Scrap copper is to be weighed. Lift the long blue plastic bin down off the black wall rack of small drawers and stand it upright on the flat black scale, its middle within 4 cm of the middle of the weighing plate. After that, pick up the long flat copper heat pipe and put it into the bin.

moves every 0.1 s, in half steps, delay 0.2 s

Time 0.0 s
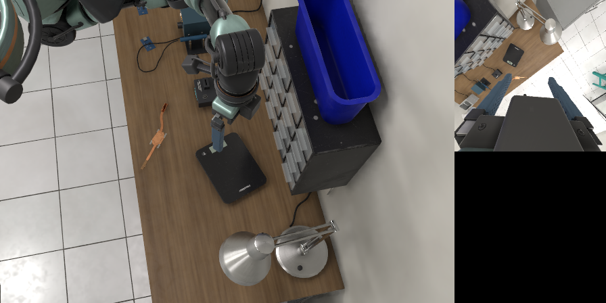C567 R513703353500600500445500416080e488673415

hold
R503500502500496500500
R508500509498488499500
R514500518497478498500
R517498523497472498496
R520498526497468498500e503508522
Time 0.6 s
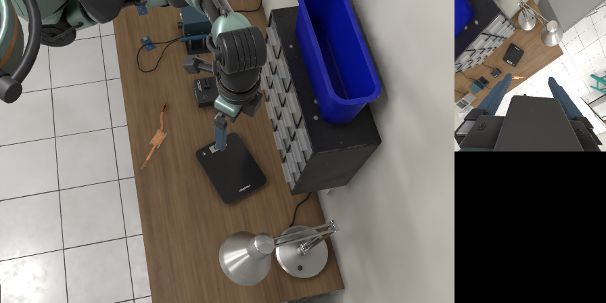C567 R514703354501600499451500413080e488673416

R523498526495466496500e506514522
R525500527495464496500
R524500528495464496496
R524500528495464496500e503508522
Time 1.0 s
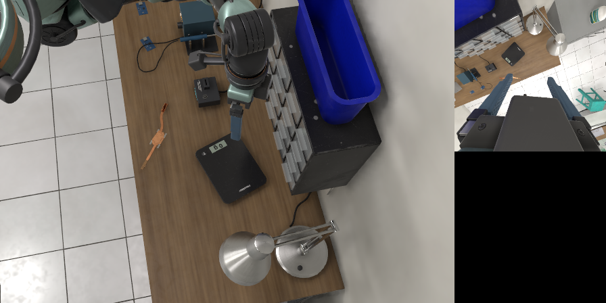C567 R519703360504600496474497403076e489675421

R524498528496464499500
R524498528496464499500
R524500528495466496497
R524500528495466496500
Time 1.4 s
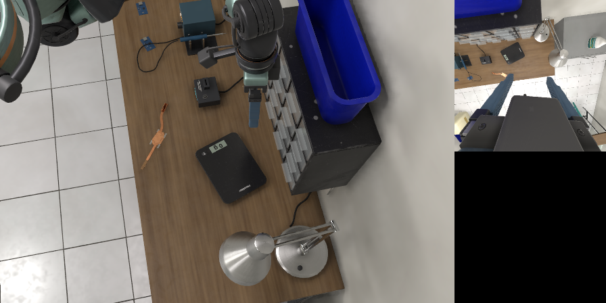C567 R524703366506600494502494400072e489677426

R524498528495464496500
R524498528495464496500
R524498528497464498496
R523498526497466498500e491490515
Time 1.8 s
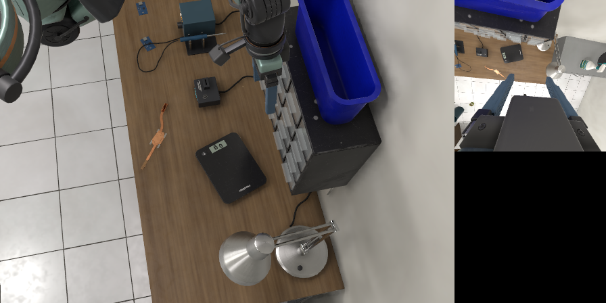C567 R530702373512599493532490406069e488677433

R524498528495466496500e491490518
R522498530495464496500
R524498528495464496496
R524500528495464496500
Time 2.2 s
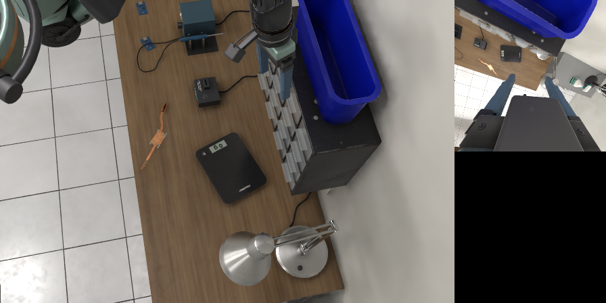C567 R535702379515599493553486417065e487676436

R524500528497464498500
R524498528497466498500
R522498530495466496497
R524500531495464496500
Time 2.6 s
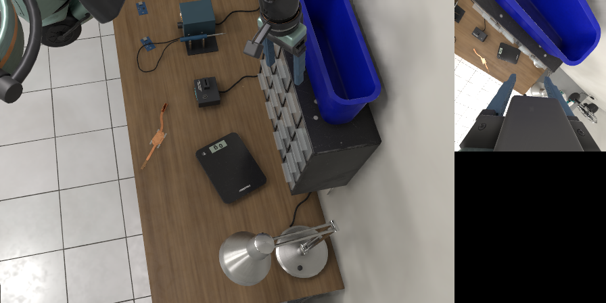C567 R541702386519598495576482438061e486676439

R525500530495464496500
R524498528496464495500
R524498528497464498496
R522498530497466498500
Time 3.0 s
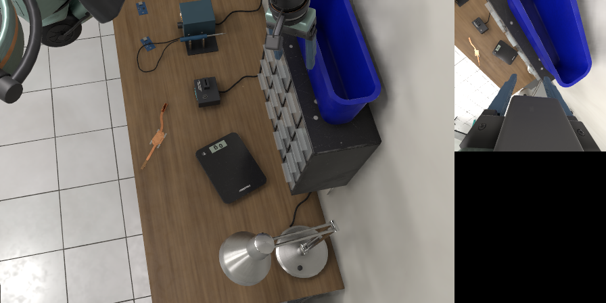C567 R546702392523597497588478459058e485676441

R522498530495466496500
R522498530495464496500
R522500530495464496497
R522500527495466496500
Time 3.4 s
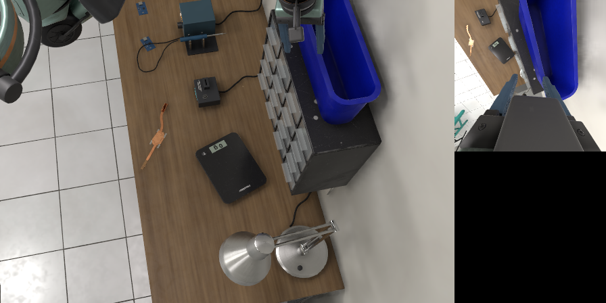C567 R552701399525597501596475489054e485676441

R522498527497468498500
R516498522497474498500
R512500517500480497500
R509500512500488497500
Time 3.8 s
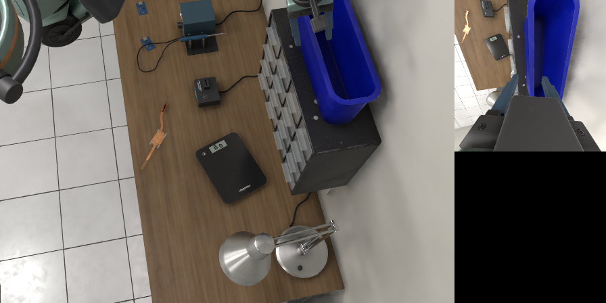C567 R556701405527596504595473513051e485676441

R505500504498494499500
R502500501
hold
hold
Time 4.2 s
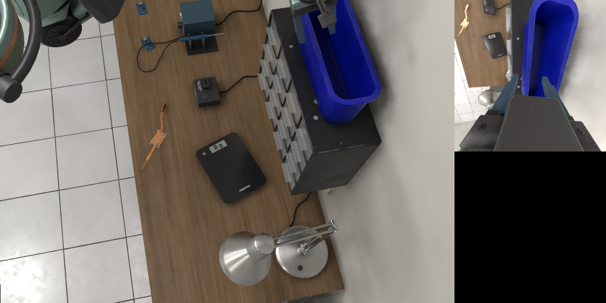C567 R557701407527596505594472519051e485676441

R501518498500498500500
R504538498500498500490
R508550499
R513554503500500500491
R512548504
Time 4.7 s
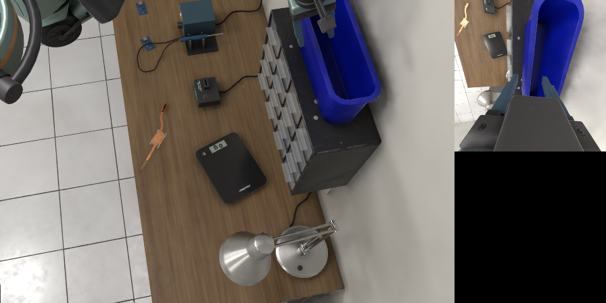C567 R558705406527596505594472520045e486678442

R509536502
R504518501
hold
R500500500
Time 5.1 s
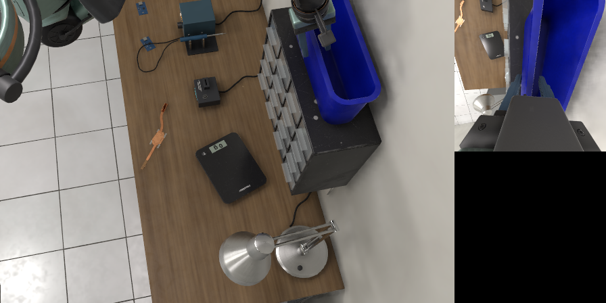C567 R560716407527596506594472520036e487685444

R500500500500500500464
hold
hold
hold
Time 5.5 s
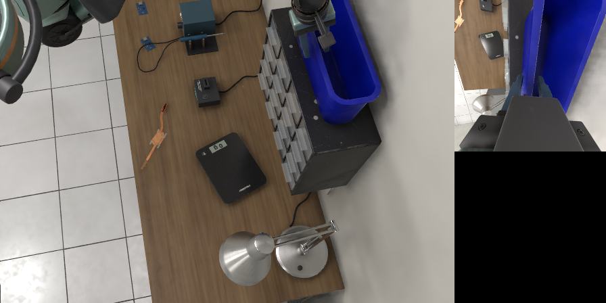C567 R560716407527596506594472520016e487685444

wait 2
R498498499
R496488499
R491476498
R490472497
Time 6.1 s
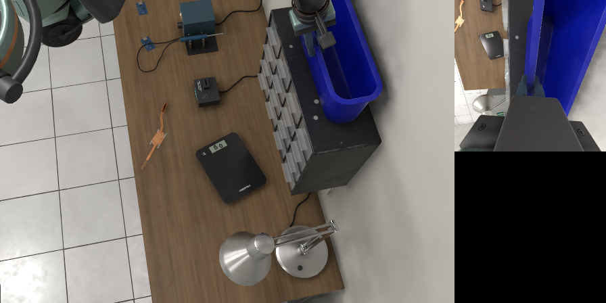C567 R560716407527596506594473520011e487685444

R491474498
R496484499
hold
hold
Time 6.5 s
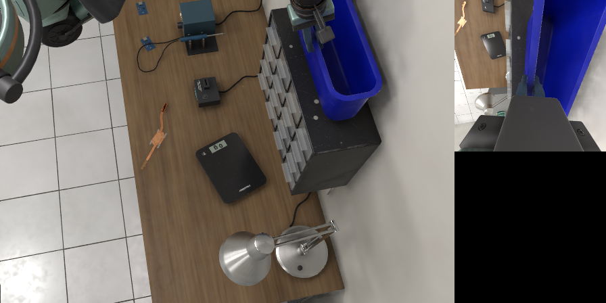C567 R558710407527596505594473520011e487682443

R478498496
R453498489500500500500e489496527
R428496485500500503500e483494535
R411494482499500504500e472480539
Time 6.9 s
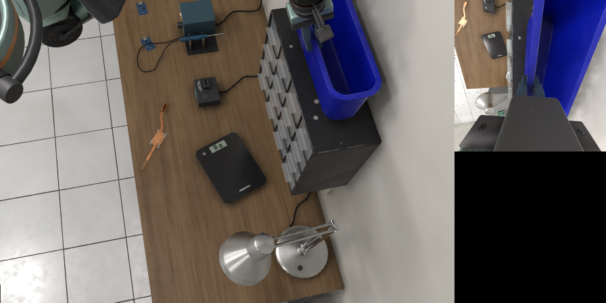C567 R557710406527596505594473520011e486682445

R400496479498500506500e468478541
R396498478498500506500e480498533
R396500478498502506500e493520525
R399510480498504506500e493518522
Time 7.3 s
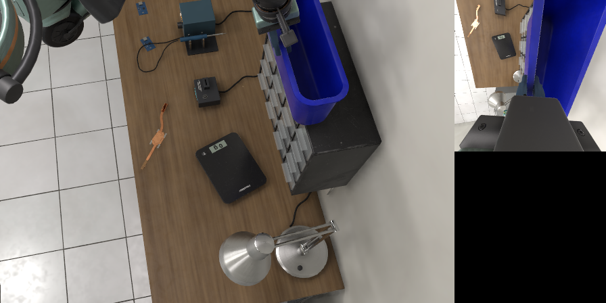C567 R538710402524597505595475520011e481679453

R409534483498510506500e477502533
R423562489499518504500e472504539
R446584494500526503500e483532538
R470598500500530503500e492554534
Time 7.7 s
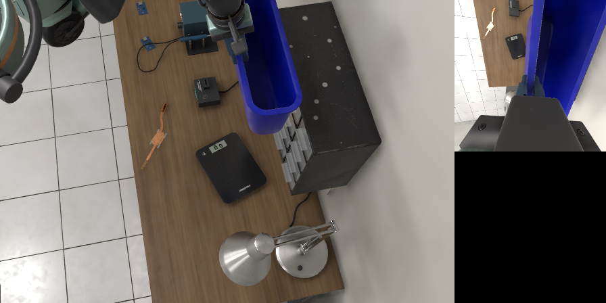C567 R514715397521598503597479515011e476682462

R482602504499532502500
R485602503499530502500
R485602503500530500500
R482600504500530500500e483560522
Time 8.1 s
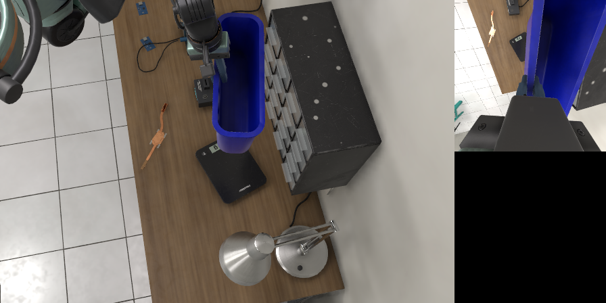C567 R507737398520598498598480492011e474696470

R482600504500530500500
R486602505500532500500
R486602505500532500500e474558518
R484600505500530500500e472548516
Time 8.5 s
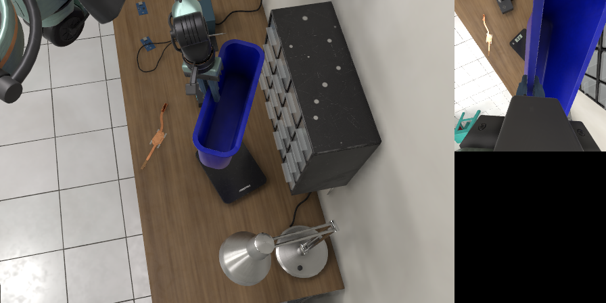C567 R504761398518598493593481469011e470711474

R482600504500530500500e473542515
R482600504498530499500e471544511
R484600505498530499500e472544506
R484600505500530500500e479536504
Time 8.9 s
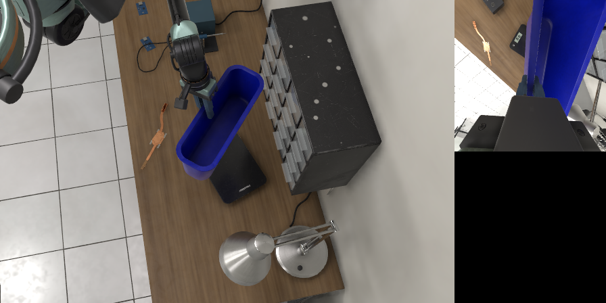C567 R501781399516598490584481450011e465719477

R485602506500530500500e486532499
R484600505500530500500e488532496
R485600506500530500500e491532493
R491600505500528500500e497532488
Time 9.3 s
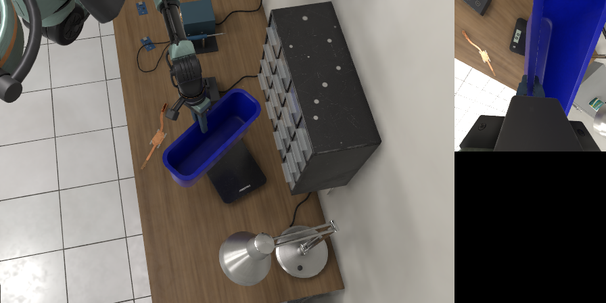C567 R497804400513598486570480431011e460728478

R509598507500522500500e506532482
R530592510498516499500e514530475
R552582515500510497500
R566572516
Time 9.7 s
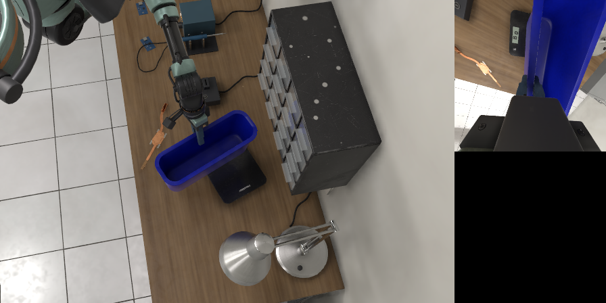C567 R496827401510598483554481418011e460735475

R570564514
R566556513
R550542511
R534528508
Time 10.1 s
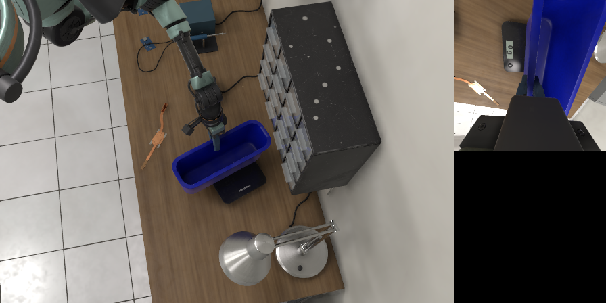C567 R509845405509598483549481415011e465742466

R522514504
R512506501
R506502499
R503500500
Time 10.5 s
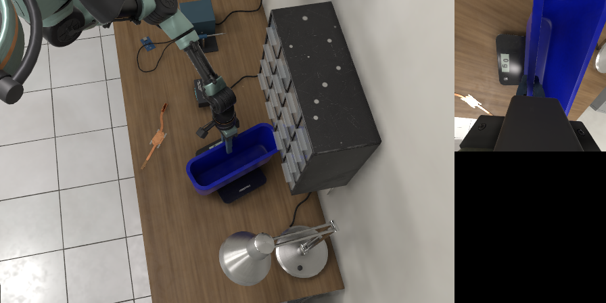C567 R518853406510598483550480415011e468746460

hold
hold
R500508500497500500500
R500516500496500499500
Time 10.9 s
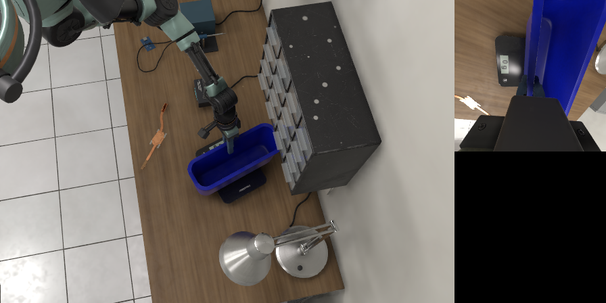C567 R519853406510598483550480415011e468746459

R501514498497500498500e499504494
R500512500500500497531
hold
R498502499
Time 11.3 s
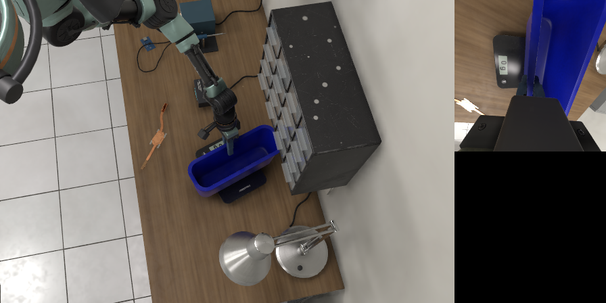C567 R519856406511598481549478416015e468748458

R500500500
hold
hold
hold
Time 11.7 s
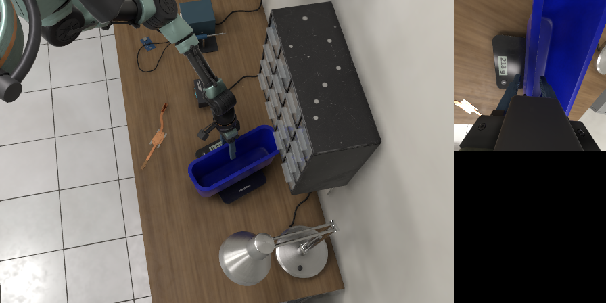C567 R519857406511598481549478416042e468748458

hold
R498478503
R493454509
R485434519499496502500
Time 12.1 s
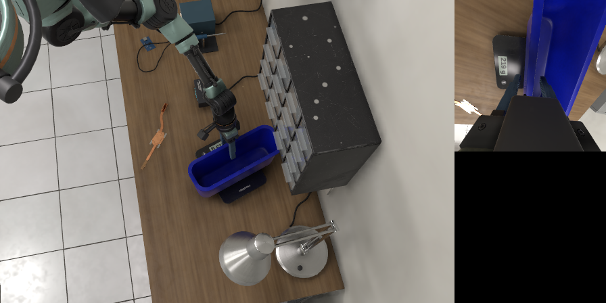C567 R519855406511598481549478416042e468747459

R476428524500490503500e481456554
R462454529502480504500e472470546
R447490532502470507500e459494537
R443510532502466507500e454510527
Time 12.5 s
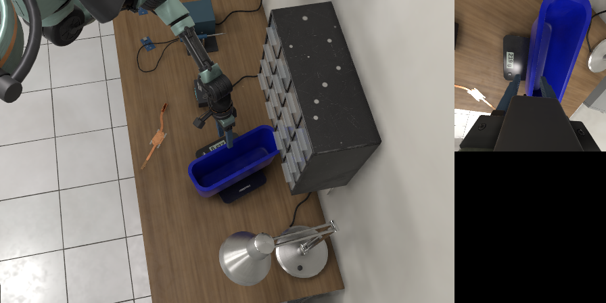C567 R515842411512598482554479419042e465740468

R443518532502464507500e452514523
R442522533502464507500
R442526533504466508500
R442530533504466508500
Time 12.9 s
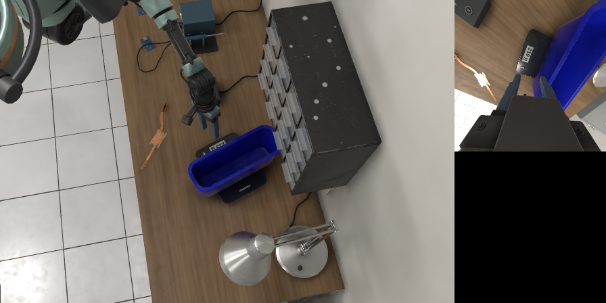C567 R500845419511599487577484438042e452742476

R442534533504464505503
R442540533504464505500
R442542533502466507500
R442544533504466508500e456520499
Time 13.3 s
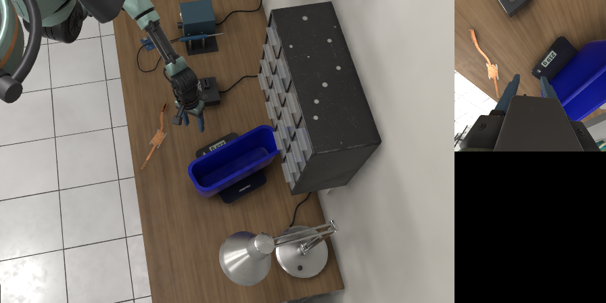C567 R489851426509599492590489458045e442746478

R442544533504464508500e455518496
R443542532502464507500e451518495
R443542532504466505500
R444542530504468505500
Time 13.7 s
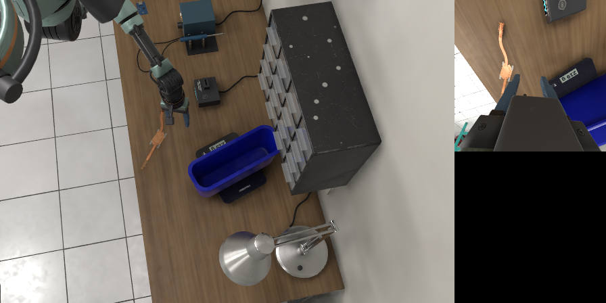C567 R476861433505600496599495484045e431751477

R450538529504470505500e446522481
R462528523504476505500e441528475
R472520514502484504500e446526471
R484512508500490503500e463518479
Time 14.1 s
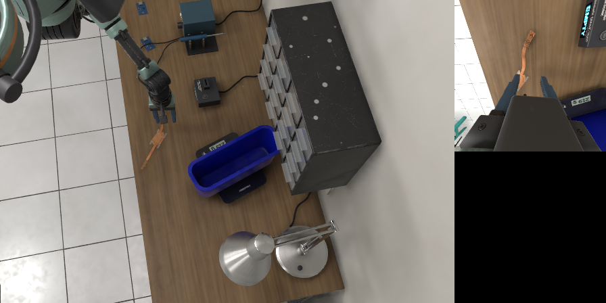C567 R463870440501600500599499510045e416757473

R491506505e480510487
R498502503500498500500
R499500502
hold
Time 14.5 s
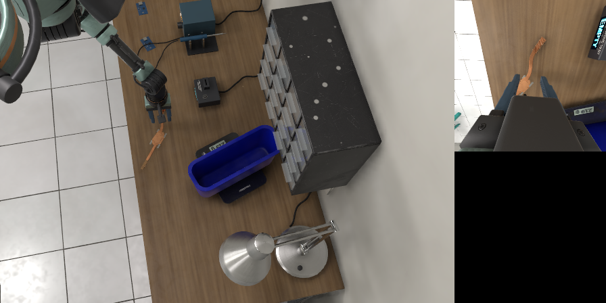C567 R461872441500600500599500515045e411760470

hold
hold
R500524503500500500494
R499546504
R500546503500502500494
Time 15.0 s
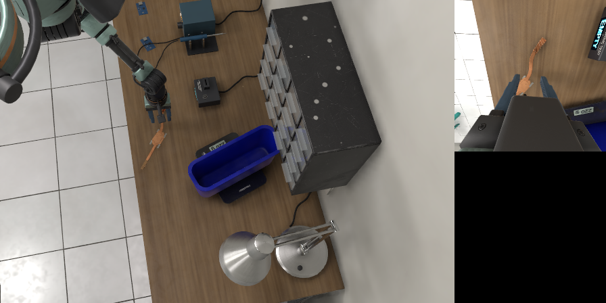C567 R461873442500600500599500515045e411761469

R500538503500502500494
R500524500500500500494
R501512498500500500494
R500504500
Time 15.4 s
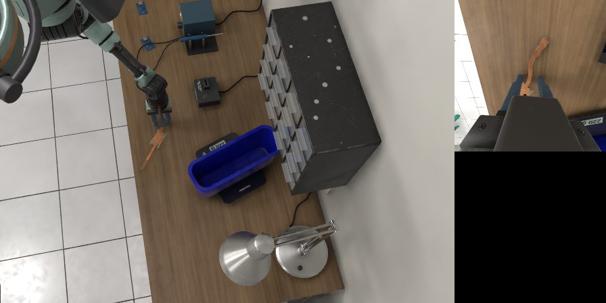C567 R461882442500600500599500514030e414764465

hold
hold
R499502502500500500494
hold
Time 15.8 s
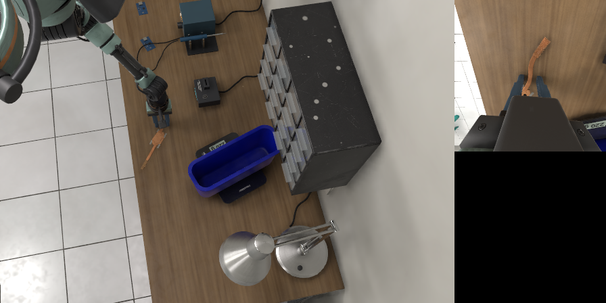C567 R461883442500600500599500514027e414765465

R500502500500500500494
hold
R500502500500500500495
hold
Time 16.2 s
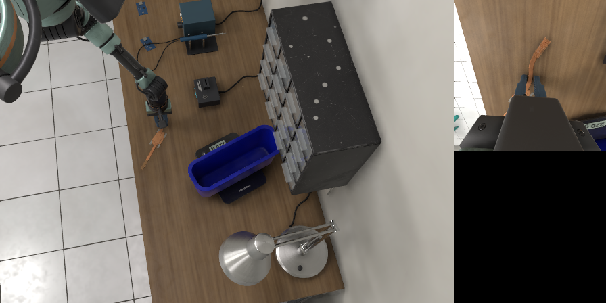C567 R461883442500600500599500514015e414765465

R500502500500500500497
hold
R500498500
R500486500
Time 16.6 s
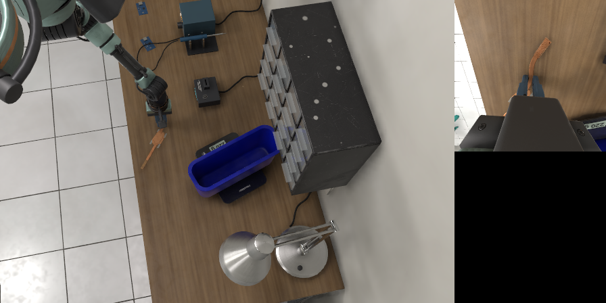C567 R461883442500600500599500514009e414765465

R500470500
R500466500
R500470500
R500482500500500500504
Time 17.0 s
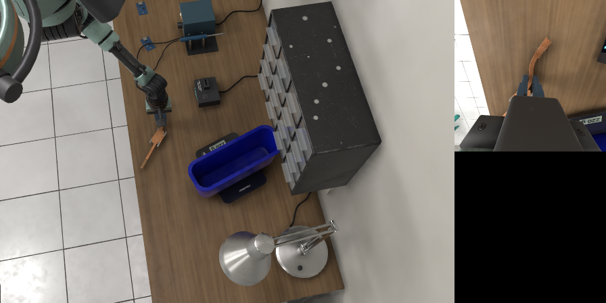C567 R461878442500600500599500514010e412762467

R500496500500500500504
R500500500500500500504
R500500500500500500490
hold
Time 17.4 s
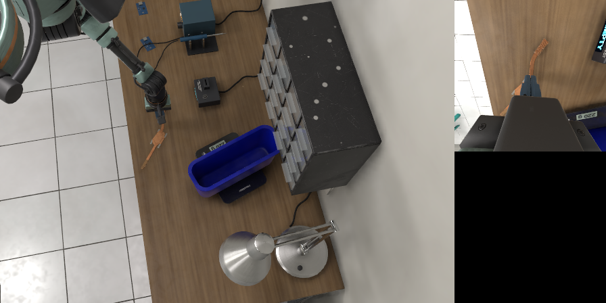C567 R461876442500600500599500514000e411761468

R500500500500500500532
hold
hold
hold
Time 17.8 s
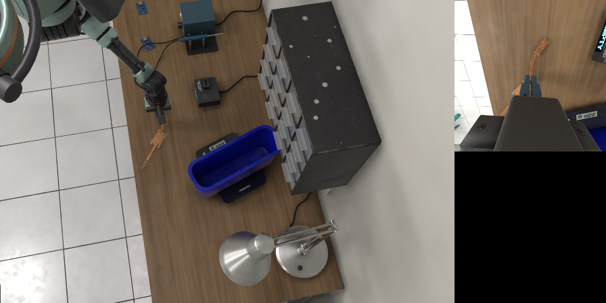C567 R461876442500600500599500514016e411761468

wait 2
R500502500
R503516500500502500500
R504530501500504500494
R503530500
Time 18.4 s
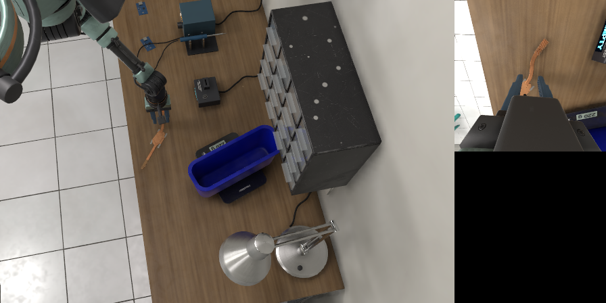C567 R461876442500600500599500514032e412762468

R503526500
R500518500
R500510500
hold
